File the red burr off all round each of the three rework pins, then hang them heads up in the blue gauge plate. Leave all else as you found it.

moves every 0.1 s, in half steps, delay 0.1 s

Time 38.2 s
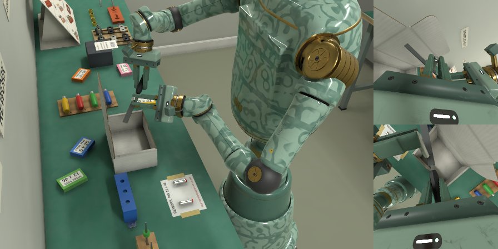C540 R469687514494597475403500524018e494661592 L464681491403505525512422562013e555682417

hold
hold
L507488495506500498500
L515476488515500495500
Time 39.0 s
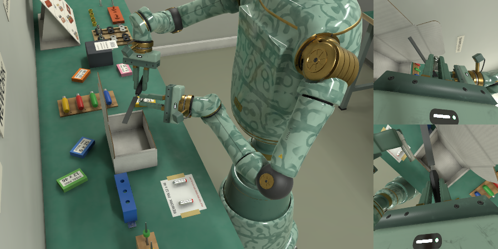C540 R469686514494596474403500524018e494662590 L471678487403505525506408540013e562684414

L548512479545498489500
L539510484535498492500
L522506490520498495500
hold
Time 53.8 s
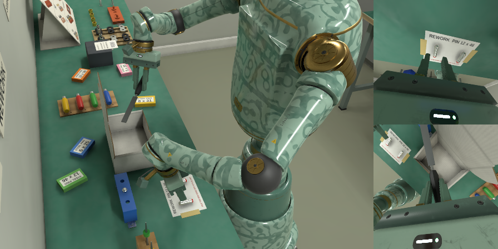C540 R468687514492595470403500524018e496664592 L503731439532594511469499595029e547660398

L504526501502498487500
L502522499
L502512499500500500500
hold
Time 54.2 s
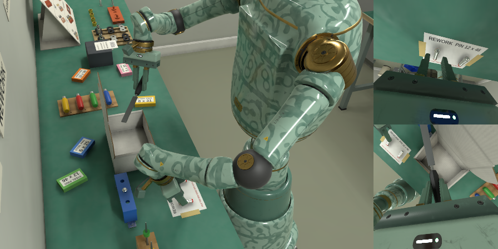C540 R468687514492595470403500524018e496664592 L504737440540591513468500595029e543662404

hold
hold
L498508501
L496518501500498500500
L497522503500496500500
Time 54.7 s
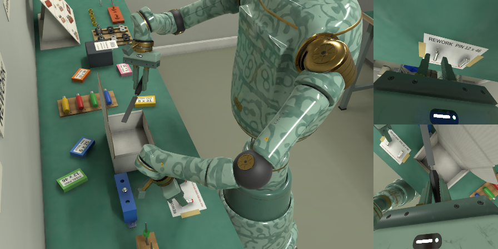C540 R468687514492595470403500524018e496664592 L504737439540591513468500595029e544663404

L498520501
L500516500501498502500
L500512500
L500506500500498500500
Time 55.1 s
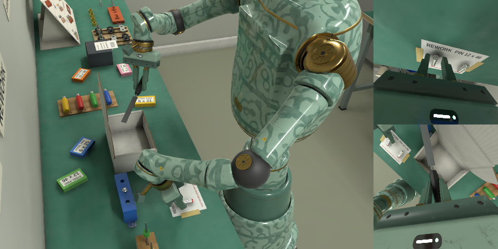C540 R468687514492595470403500524018e496664592 L503742440540591514466500594029e543665406

L500502500
hold
L500502500498500501471
hold
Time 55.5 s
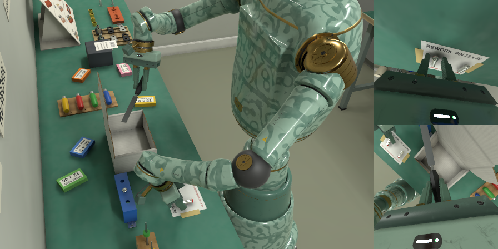C540 R468687514492595470403500524018e496664592 L503742440540591515465500594029e543665407

hold
hold
L501502497500500500500
hold
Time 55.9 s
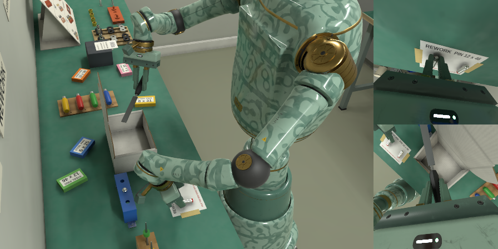C540 R468687514492595469403500524018e496664592 L503742440539591515465500594013e543665407

hold
L500474500
R503498501 L499444504501500502500
L491416516502498512500
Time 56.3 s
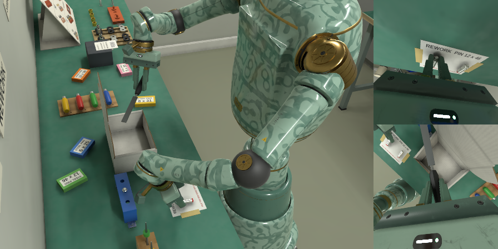C540 R468687514492595470403500524018e496664592 L503741440539591515465500594013e543665406

L482402527503494522500
R502498499 L470398547507492532500
L460402563509490537500
L452406574508490542500
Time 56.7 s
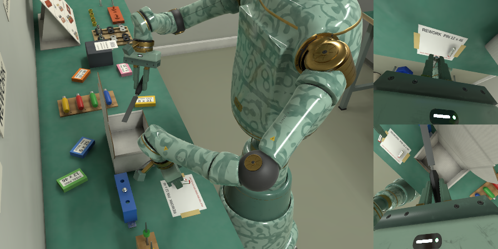C540 R468686514492595469403500524018e496664592 L499721446525595518463492593013e545657398

R500500500497500499500 L450410581509490544500
L449412584509490544500
R502498499 L447412584509488544500
L446410582509488544500
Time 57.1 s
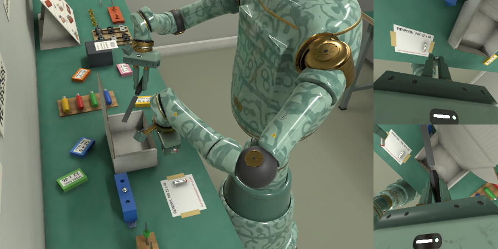C540 R468687514493595469403501524018e496664592 L489702462493597524461475589013e543653397

L448410582509490544500
L444412583509490544500
L440420582508490542500
L432444572507490538500
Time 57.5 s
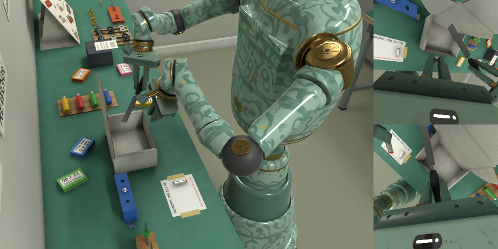C540 R468686514493595469403501524018e496664592 L478684479462588528465459584013e535650404

L427472557506492534500
L435500538503496522500
L450514522
L473514507
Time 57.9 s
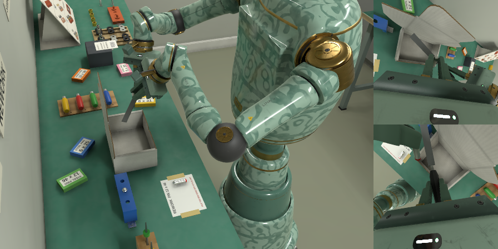C540 R468686514493595469403500524018e496664592 L463676492442576528471448580013e528652415

hold
hold
hold
hold
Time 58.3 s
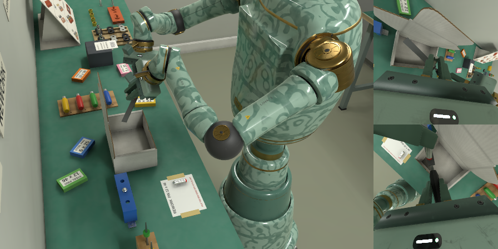C540 R468686514493595469403501524018e496664592 L460678493441576529471448580013e528653417

hold
R505496521501500502500 L501508502501498496500
R511492543 L501512502500496489500
R512490553e518492547 L501510504
R509490545e518494538
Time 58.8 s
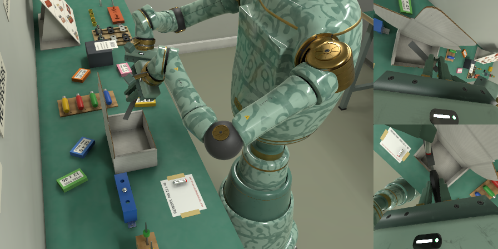C540 R470686518492595469403500524018e497663596 L460679493444578528468448580013e527652418

R503496509
R495500474500500500500 L501502497
R494502470
hold
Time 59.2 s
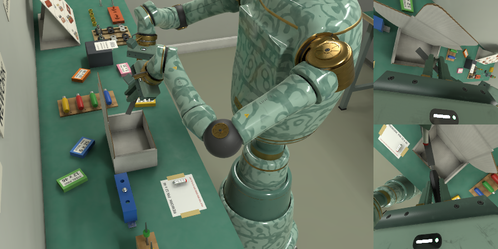C540 R470686521492595470403500524018e498663598 L460680493444578527467449580013e527652418

L501500502
R502496499
R500498494 L501500502499504503500
R496500476 L501496502486518515500
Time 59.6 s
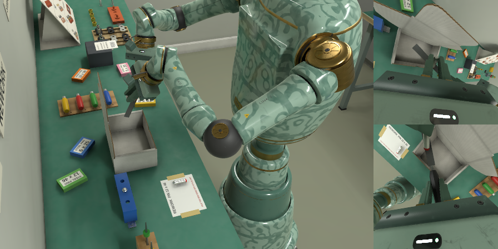C540 R470686519492595470403500524018e498663597 L460680494445578528467449580013e527652418

R494502466 L500494506474536528500
R499498492 L501492510467544528500
R507492527 L502494512466546523500
R511488551 L505496513462546519500
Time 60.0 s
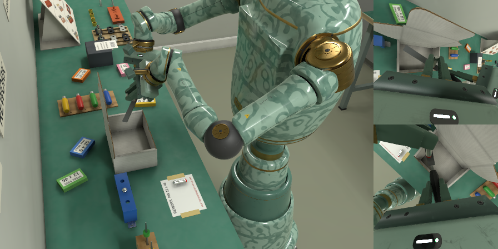C540 R469686515492595470403500524018e496663593 L459679494439574528493459591013e527651417

R512488547 L505498513462546518500e492484503
R503496509 L504500511463544515500
R494502470 L503500509464544517500
R489506449 L503500509464544517500
